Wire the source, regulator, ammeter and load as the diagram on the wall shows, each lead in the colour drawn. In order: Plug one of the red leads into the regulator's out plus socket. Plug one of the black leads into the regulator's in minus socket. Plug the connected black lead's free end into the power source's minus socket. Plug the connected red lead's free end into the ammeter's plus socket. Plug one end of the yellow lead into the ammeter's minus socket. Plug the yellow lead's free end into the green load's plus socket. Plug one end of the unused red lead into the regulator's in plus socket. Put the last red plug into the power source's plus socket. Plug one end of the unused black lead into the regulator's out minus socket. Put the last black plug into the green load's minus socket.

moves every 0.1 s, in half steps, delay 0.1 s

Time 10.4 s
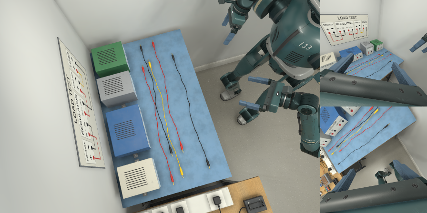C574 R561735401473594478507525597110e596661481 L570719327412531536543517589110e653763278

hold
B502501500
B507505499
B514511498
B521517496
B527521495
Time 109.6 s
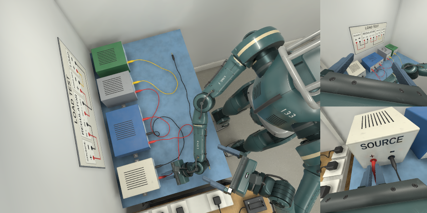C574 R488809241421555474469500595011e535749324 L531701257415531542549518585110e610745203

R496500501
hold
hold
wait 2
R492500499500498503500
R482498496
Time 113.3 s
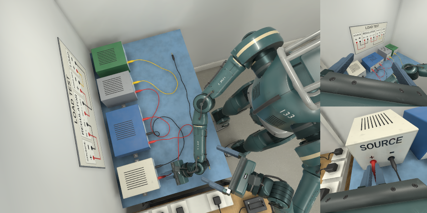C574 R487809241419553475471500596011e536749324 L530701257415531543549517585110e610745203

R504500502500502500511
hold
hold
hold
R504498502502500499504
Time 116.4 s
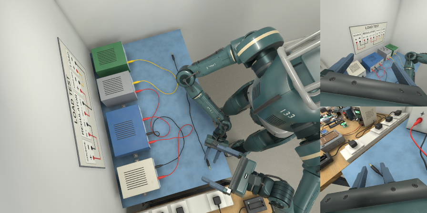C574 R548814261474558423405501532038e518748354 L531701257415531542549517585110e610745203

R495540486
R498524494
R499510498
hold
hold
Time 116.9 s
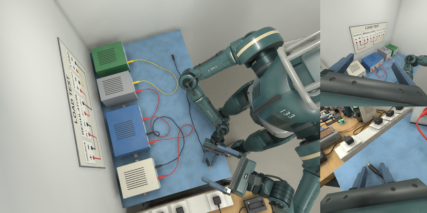C574 R547820259474558422405500532038e520752353 L531701257415531543549517585110e610745203

R500500500500500500462
hold
hold
hold
R500500500
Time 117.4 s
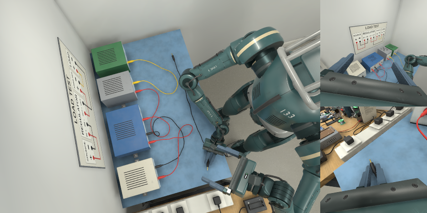C574 R547820259474558422405500532012e520752353 L531701257415531543549517585110e610745203

hold
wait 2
R493480508500508500500
R483458518500518500500
R466446538500526500500
R449444558500532500500
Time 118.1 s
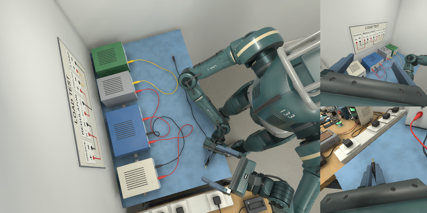C574 R545814262467558425408501540011e518749356 L531701257415531543549517585110e610745203

R442454573500534500500e478478551
R442466576501534502500
R443476580501534502500
R442484583500536500500
R442490586500536500500
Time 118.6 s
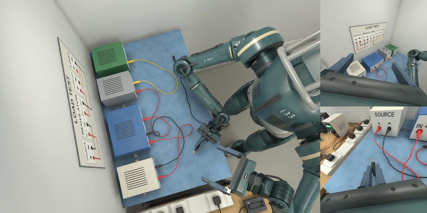C574 R529804283446558439426500567011e514745372 L531701257415531543549517585110e610745203

R441494592501534502500
R441494592501534502500
R441494592501536502500e503484560
R440494590500536500500e503480558
R439496585500534500500e506480555
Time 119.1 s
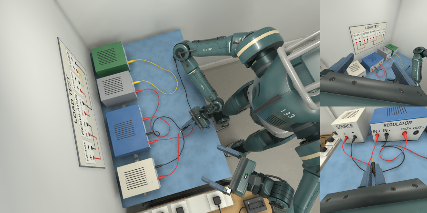C574 R513802308429558461452500588011e515741390 L531701257415531543549517585110e610745203

R436500578501530502500e508480551
R430506567501524502500e508478547
R422518553500514500500e506474541
R414526539500504500500
R414526529
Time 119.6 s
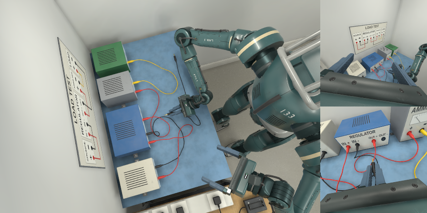C574 R493804326422558477472500596011e517735402 L531701257415531543549517585110e610744203

R418524521
R425520513
R432514509
R440508507
R452506506
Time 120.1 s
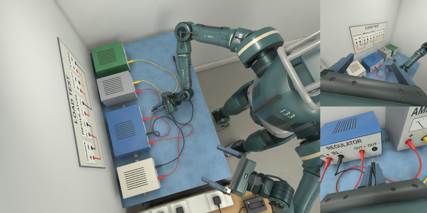C574 R471809330422558477472500596011e516733404 L531701257415531543549517585110e610745203

R474504502
hold
hold
hold
R500500500
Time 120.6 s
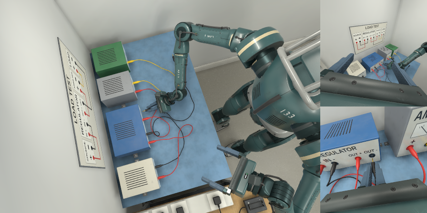C574 R467810331422558477472500596011e516732403 L531701257415531543549517585110e610745203

hold
hold
R494498499500502503500
R489498498
R488500497
R488498497
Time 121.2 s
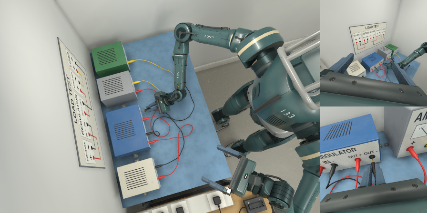C574 R465810330421557477472500596011e516733403 L531701257415531543549517585110e610745203

R486498495
R485500496
R490500497
R492500499
R493500498500500503500
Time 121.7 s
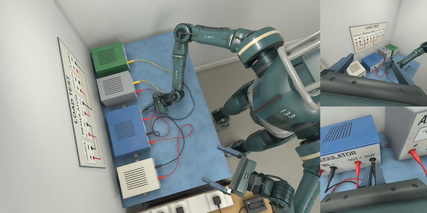C574 R463810330421557477472500596011e515733402 L531701257415531543549517585110e610745203

hold
hold
R485500496
R477500492500500500500
R471498492
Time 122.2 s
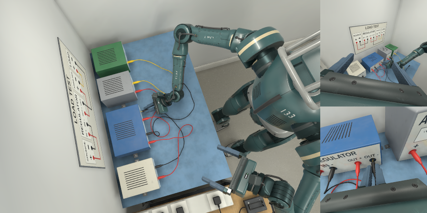C574 R462810329421558478472500596011e515733401 L531701257415531543549517585110e610744203

R466498491
hold
hold
hold
hold
R478498494
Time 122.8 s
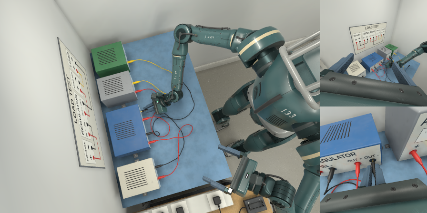C574 R462810329422559478473500596011e515732401 L531701257415530543549518585110e610745203

R486498498e496496495
R488498497e497500492
hold
hold
hold
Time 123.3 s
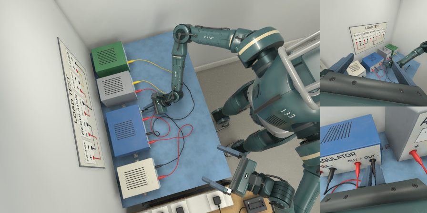C574 R462810329422558478473500596011e515732400 L531701257415531542549517585110e610744203

R486498495500498497500
R484498495504498492500
R478498494
R471498492500498500500
R470498493499500498500
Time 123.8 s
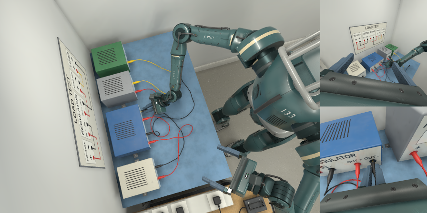C574 R461810329425563479472499596011e514730400 L531701257415530543549518585110e610744203

hold
R472498493498498504500
R472498493498496507500
R472498493497498510500
R472498493497502512500
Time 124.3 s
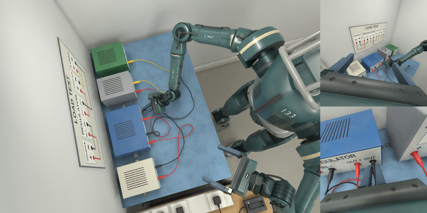C574 R461810329426564478471500596011e514730400 L531701257415530543549518585110e610745203

R471498492499502508500
R474498492500502503500
R484498495
R494498499496498505500
R497498500
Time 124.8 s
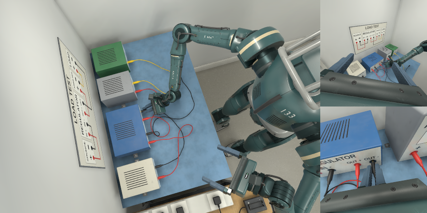C574 R461810329425563479472500596011e514730400 L531701257415531542549517585110e610745203

hold
hold
R493500498502500496500
R490498497503500490500
R481498494502500493500
